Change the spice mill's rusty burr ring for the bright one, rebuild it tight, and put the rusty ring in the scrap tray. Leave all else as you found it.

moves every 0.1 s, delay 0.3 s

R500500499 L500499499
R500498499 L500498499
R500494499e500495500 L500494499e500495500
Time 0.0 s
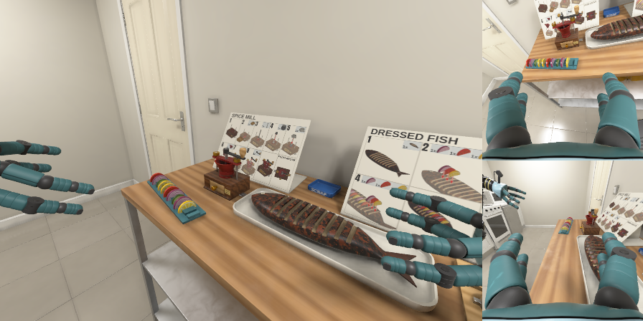C521 R553548308420507560560501580112t519434631i519566631m481566631r481434631e622571208 L421538325536550579578530445112t519566631i519434631m481434631r481566631e380577251 E526520

R500488499e500488500 L500488499e500489499
R500482499e500481500 L500482499e500482499
R500476499e500478500 L500476498e500477501
R500470499e500474501 L500470498e499472503
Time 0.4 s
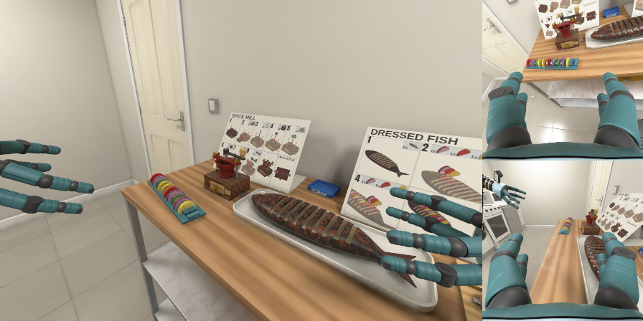C521 R553547308420507560560501580112t519434631i519566631m481566631r481434631e622571208 L421538325536550579578530445112t519566631i519434631m481434631r481566631e379577251 E526520

R500468499e500473501 L500468499e499470504
R500470499e500473500 L500471499e500472502
R500471499e500473500 L500471499e500472501
R500472499e500472499 L500472499e500473499
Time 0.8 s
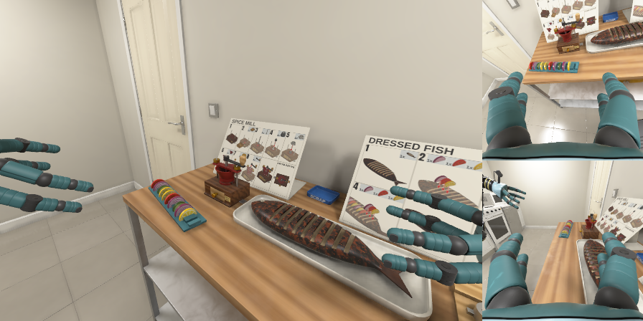C521 R553546308420507560560501580112t519434631i519566631m481566631r481434631e622572208 L421537325536550579578530445112t519566631i519434631m481434631r481566631e379577252 E526520

R500471498e500471500 L500470499e500471500
R500471498e500471499 L500471498e500472499
R500471499e500472500 L500471498e500472499
R500472499e500472500 L500472498e500473499
